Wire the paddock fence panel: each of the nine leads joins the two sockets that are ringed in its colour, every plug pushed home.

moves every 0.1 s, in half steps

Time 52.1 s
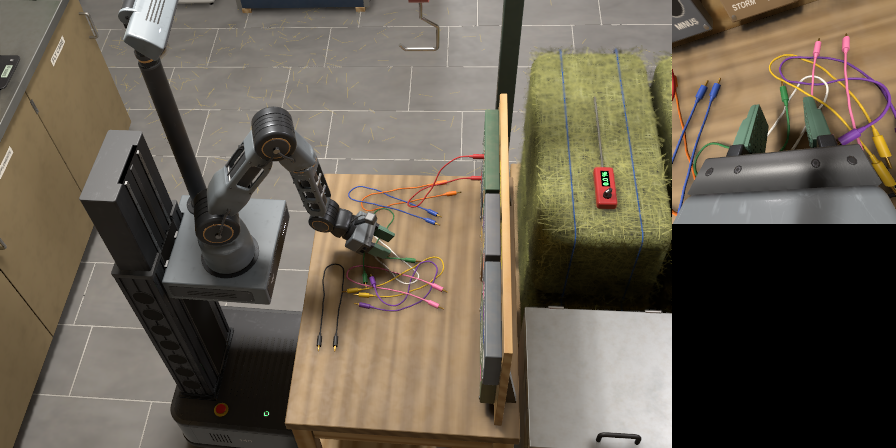C553 R496940551583551480476500403046e434832559

hold
hold
hold
R528514496500500500477
R553528490500502500500
R563538488
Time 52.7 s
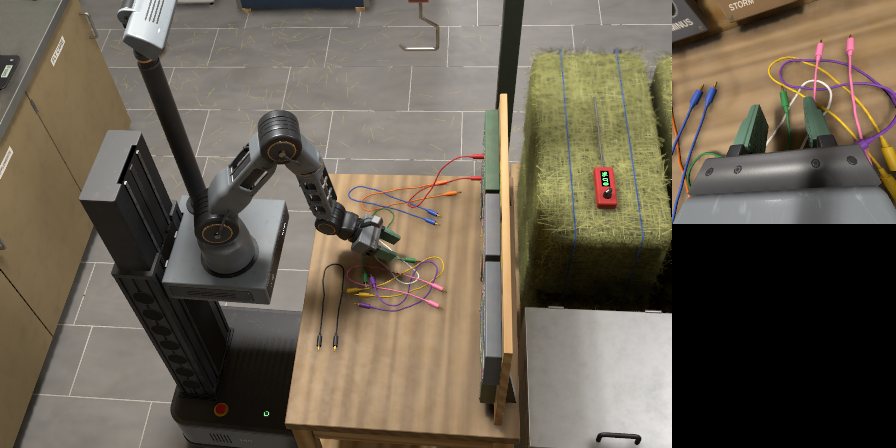C553 R501943550583551479476500403046e439835558

R553538490
R531536493
R514530497
R504520499
R500512500
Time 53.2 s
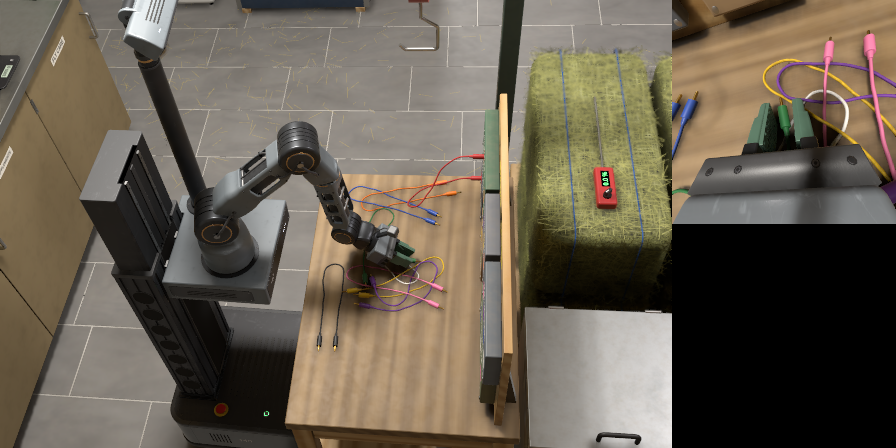C553 R509951548583552479476499403023e447844557

hold
R500502500500502500477
hold
hold
hold
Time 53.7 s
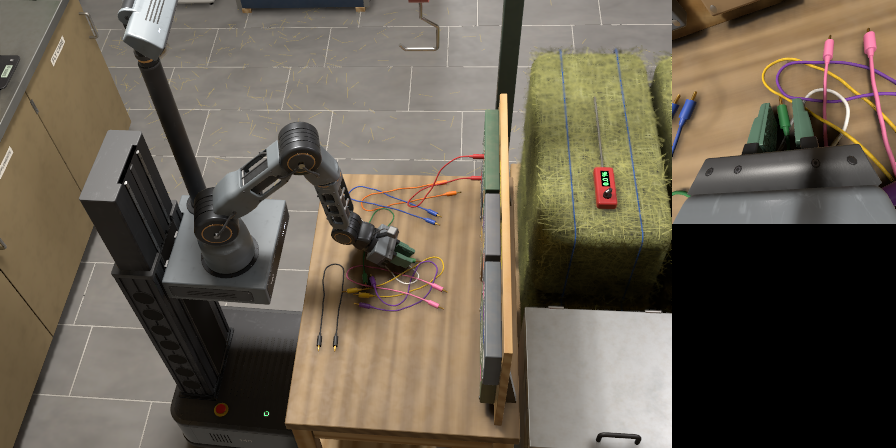C553 R509951548583551478475500403022e448844558

hold
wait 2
R500502498
hold
hold
R505476497
